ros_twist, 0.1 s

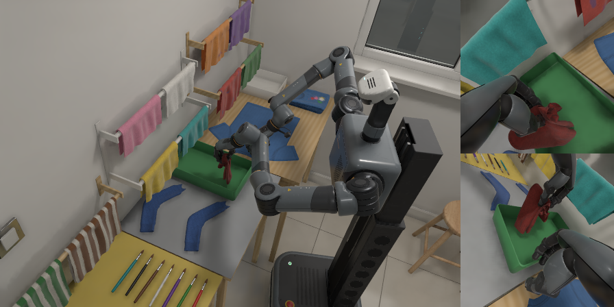R 409 -296 126, 0 0 -100, 95 30 0, 35, tips 17 21 124, 26 72 125, 6 72 125, -15 73 121. L 552 -184 166, -4 1 -100, -96 29 4, 5, tips 16 -36 123, 24 -58 124, 6 -59 124, -13 -52 121. Base. Camera 465 1039 1346, 4 -73 -68, -99 -12 7

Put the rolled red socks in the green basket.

right_twist: {linear: {x: 0.000, y: 0.000, z: 0.000}, angular: {x: 0.00, y: 0.00, z: 0.00}}
right_gripper: {position: 0.035}
right_thumb: {thumb_x: 0.000, thumb_y: 0.000, thumb_z: 0.000}
right_index: {index_x: 0.000, index_y: 0.000, index_z: 0.000}
right_middle: {middle_x: 0.000, middle_y: 0.000, middle_z: 0.000}
right_ring: {ring_x: 0.000, ring_y: 0.000, ring_z: 0.000}
left_twist: {linear: {x: 0.029, y: -0.011, z: -0.060}, angular: {x: -0.15, y: -0.47, z: 0.00}}
left_gripper: {position: 0.000}
left_thumb: {thumb_x: 0.000, thumb_y: 0.000, thumb_z: 0.000}
left_index: {index_x: 0.000, index_y: 0.000, index_z: 0.000}
left_middle: {middle_x: 0.000, middle_y: 0.000, middle_z: 0.000}
left_ring: {ring_x: 0.000, ring_y: 0.000, ring_z: 0.000}
cmd_vel: {linear: {x: 0.000, y: 0.000}, angular: {z: 0.00}}
